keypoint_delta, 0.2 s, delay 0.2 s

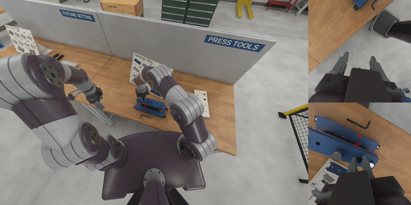R -89 724 461, 0 100 1, -96 0 -26, 19. L -332 552 322, 0 100 1, 36 1 -93, 66. Base. Camera 866, 0 86 50, 100 0 0

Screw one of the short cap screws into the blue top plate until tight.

R500500501498500504501500496 L500500500500500500500500500 B500500500
